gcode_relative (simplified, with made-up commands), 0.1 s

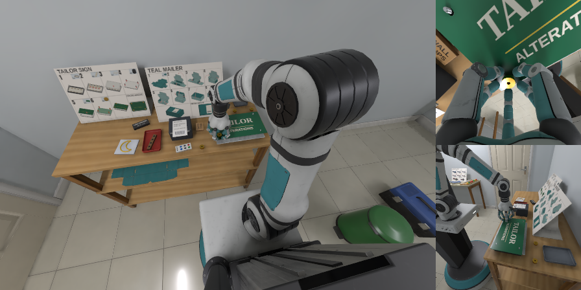R 484 68 868, 0 0 -100, -100 1 0, 36, tips 0 -27 147, 25 -8 146, 15 20 147, -15 21 146, -25 -8 147. Base. Head -11 55. Camera 12 173 1468, 56 -11 -82, -20 -98 0

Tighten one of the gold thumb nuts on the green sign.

G91 G1 X-0.2 Y-0.3 Z0.6 A0.2 B0.0 C-0.2 S33.8
M100 (thumb) 0.0 2.9 0.0
M100 (index) -1.4 0.5 0.5
M100 (middle) -1.6 -1.7 -0.1
M100 (ring) 1.1 -1.5 0.5
M100 (little) 2.8 0.7 -0.1
